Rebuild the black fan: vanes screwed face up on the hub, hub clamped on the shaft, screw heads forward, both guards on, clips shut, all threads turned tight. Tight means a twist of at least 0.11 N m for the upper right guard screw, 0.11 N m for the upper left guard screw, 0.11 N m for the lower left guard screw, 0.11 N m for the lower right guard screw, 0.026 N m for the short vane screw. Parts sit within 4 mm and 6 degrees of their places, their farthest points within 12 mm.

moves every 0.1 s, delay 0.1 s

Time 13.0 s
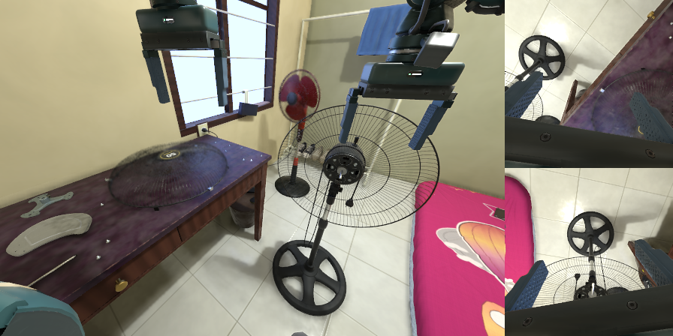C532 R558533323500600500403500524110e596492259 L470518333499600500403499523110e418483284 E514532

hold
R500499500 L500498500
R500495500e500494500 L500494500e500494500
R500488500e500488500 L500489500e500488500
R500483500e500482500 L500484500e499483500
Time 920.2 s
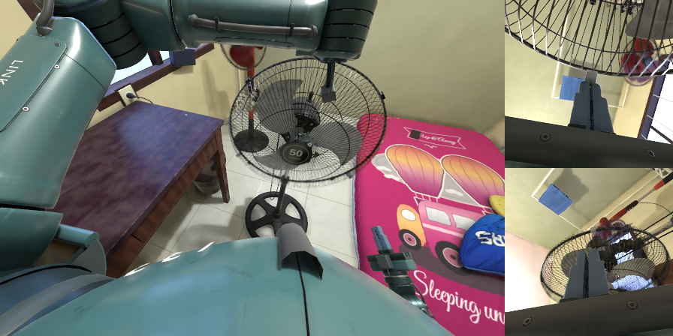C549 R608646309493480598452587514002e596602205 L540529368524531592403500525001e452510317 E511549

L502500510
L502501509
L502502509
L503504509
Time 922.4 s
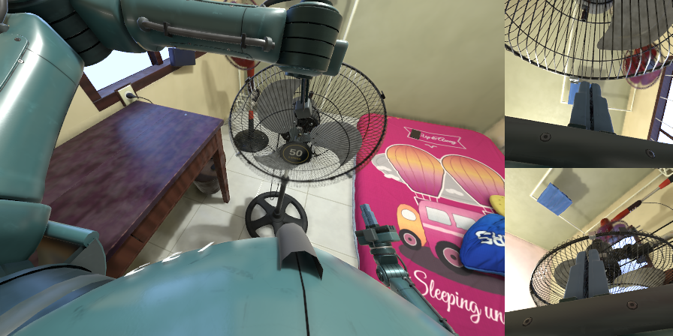C549 R603640329494480598452587515002e594606217 L528534357531535588406494535001e437510317 E511549

R493493528 L457541506503515505500e436529490
R492493527 L456540506507515503500e438534484
R494494523 L456539507510513501500e438536478
R496496517 L456539507513512500500e444539472
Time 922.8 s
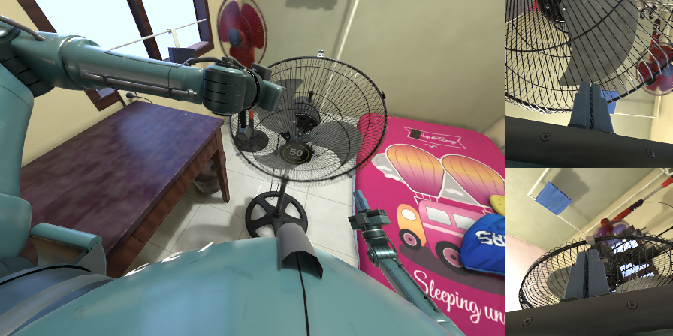C549 R599637341494480598452587515002e592607225 L510551359546534582417485553001e411521313 E511549

R498498509 L458539507515511500500
L461538506517509500500
L469540508518507501500
L476544509518505501500e488537484
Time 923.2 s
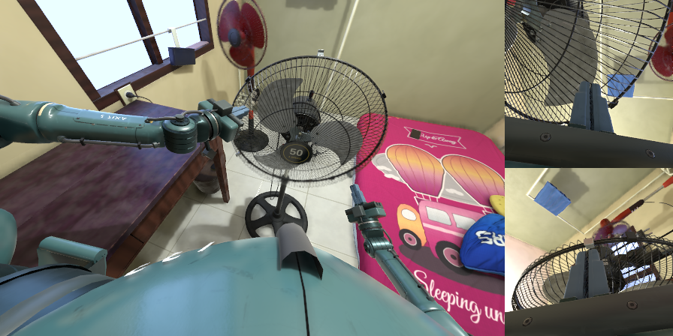C549 R598636346494480598452587515002e591607229 L495565361558520579425475561001e390538301 E511549

L483549511519503502500e501534495
L489552511520501504500
L493555511520499505500
L493557511520498507500
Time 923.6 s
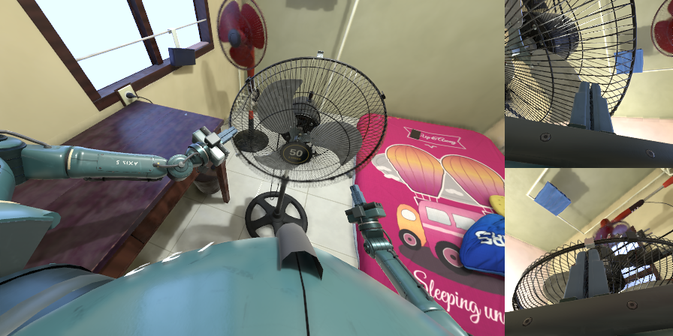C549 R599636346494480598452587515002e591607229 L485585365562501578429458557001e389554298 E511549

L493557511519496509500e529535510
L492556512518493512500e533534509
L492557514517491515500
L490558514516490518500
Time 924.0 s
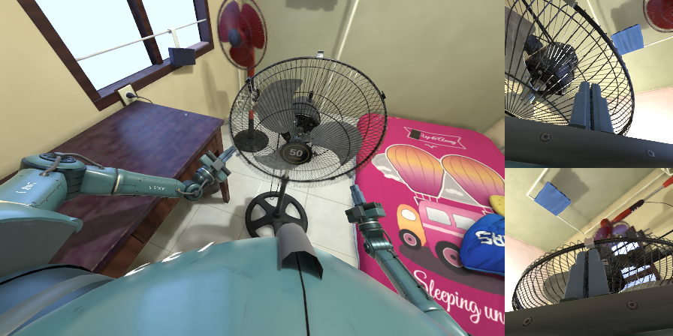C549 R599636346494480598452587515002e591607229 L481612371559484579434434536001e401570301 E511549

L491550512514491517500
L493539510511492514500
L496524506506495509500
hold
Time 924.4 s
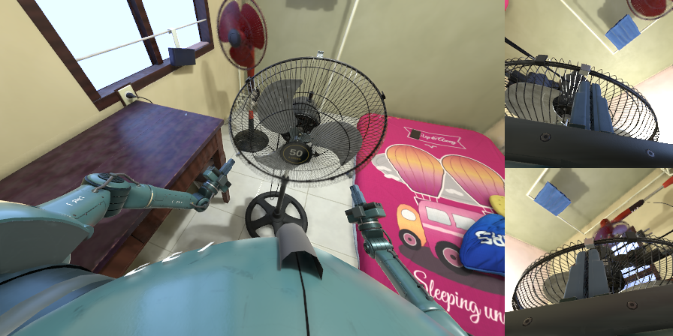C549 R599636346494480598452587515002e591607229 L478634376553480582449415512001e416585300 E511549

L498501501500499501500
L499500501
hold
hold
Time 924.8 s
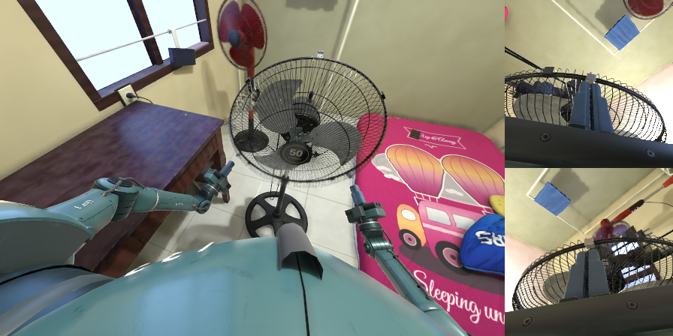C549 R599636346494480598452587515002e591607229 L478636377552480583451413510001e418586300 E511549

R501499509 L503497509
R502498517 L507494517
R502497521 L508493519
R502498518500499500500 L506496516499500500500
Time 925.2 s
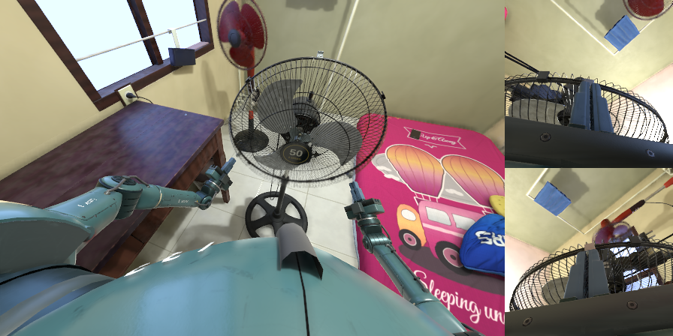C549 R599636350494480598452587515002e591607233 L480635381552480583451413510001e420586301 E511549

R503498514 L503498513
R504500511 L502499512
R503500510 L503499512
R502499510 L505498511
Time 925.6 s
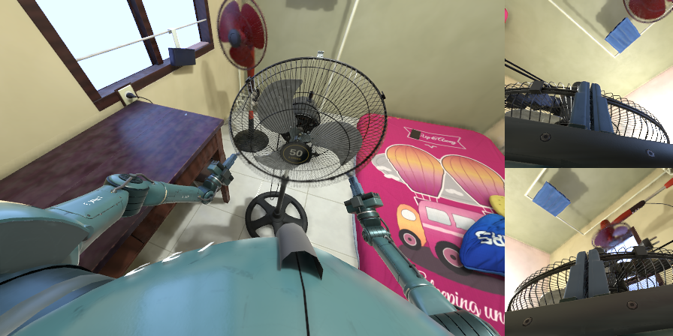C549 R601636355493480598452587514002e591605240 L480634387552481583452413511001e424586303 E511549

R501498510 L506497510
R501499511 L506498509
R501499510 L505498509
R501499510 L505498508
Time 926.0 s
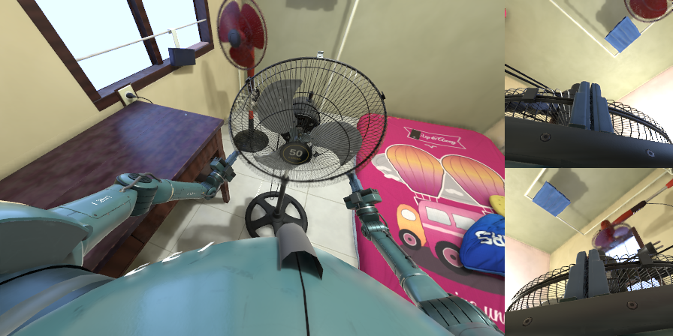C549 R601635359493480598452587514003e590604245 L482634390553481583451413511001e429587304 E511549

R501499509 L506497507
R500498510 L507496506
R498498510 L508496506
R495497509
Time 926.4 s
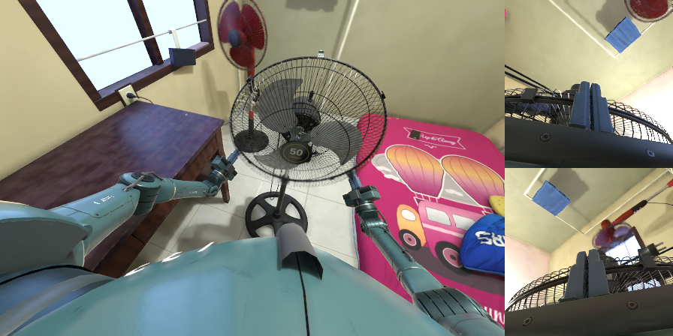C549 R601634362493480598452587515003e589603249 L484633392552481583452413511001e430587304 E511549

R494497508
hold
R494498506
hold
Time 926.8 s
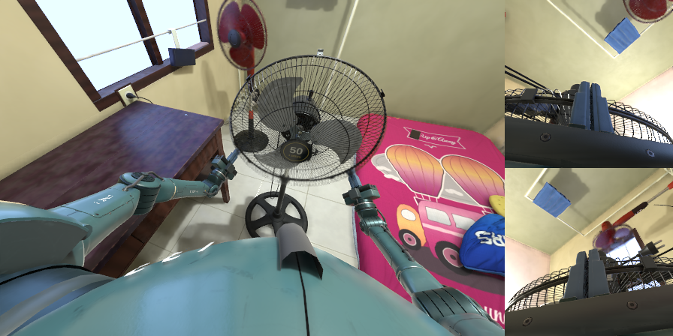C549 R601634363494480598452587515003e589604249 L483633393552481583452413510001e430587304 E511549

R495499505 L506499501
R500502501 L500502501
R505506496 L493506498
R506508484 L486508489
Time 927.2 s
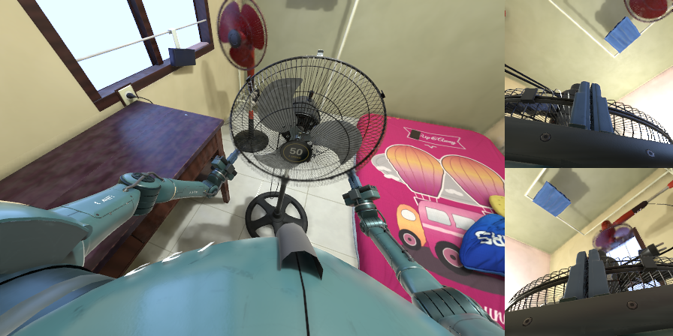C549 R601635362493479598452587515003e589604249 L483633392553480583451413510001e431587304 E511549

R506508472499501500540 L480508479
R497505456500500500540 L483506461e465495493
R493504448500500500540 L482505453500500500540
R492506446500501500540 L481508450500500500540
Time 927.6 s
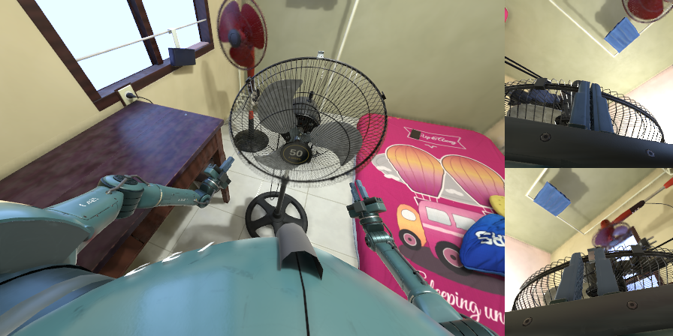C549 R602637351493480598452587514016e591606237 L477635382552481583451413511001e421586302 E511549

R494506447500501500535 L480509452501500500540
R495505455 L483509459501500500540
R497504467e502496473 L487507471501501500537
R498503482e502497486 L493504484
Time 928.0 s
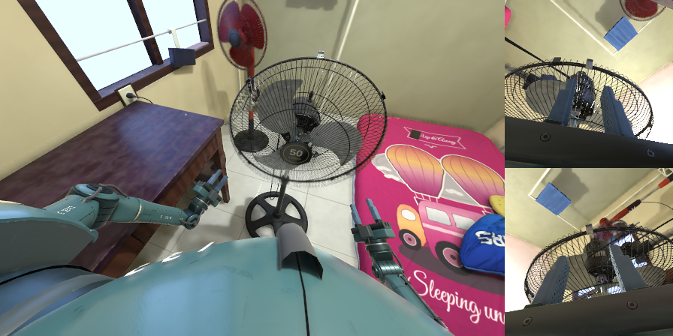C549 R599639330494481598453587514052e592607215 L469639363552481583451413510032e409586295 E511549

Re501499496
hold
hold
hold
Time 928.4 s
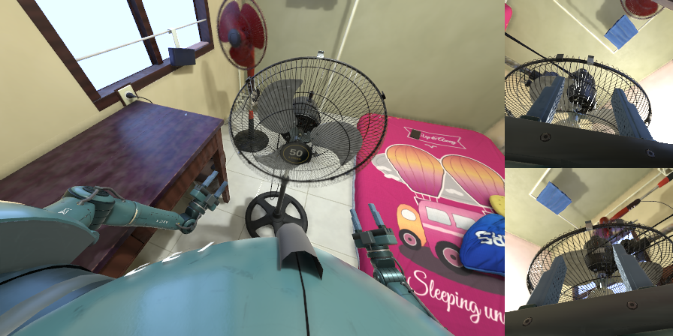C549 R599640325494480598452587515060e592606212 L467640359553480583451413510060e407586294 E511549

hold
hold
hold
hold
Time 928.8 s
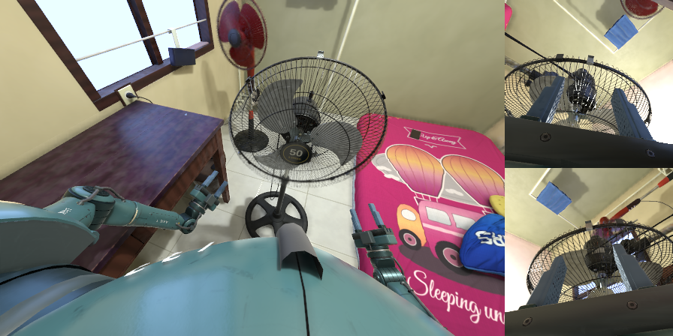C549 R599640325494480598452587515060e592606212 L467640359553480583451413510060e407586294 E511549

hold
hold
hold
hold
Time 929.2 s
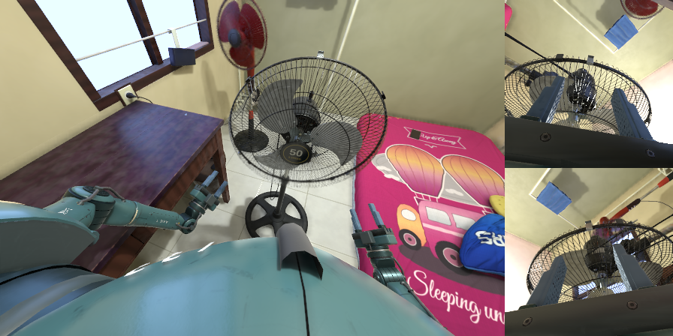C549 R599640325494480598452587515060e592606212 L467640359553480583451413510060e407586294 E511549

done
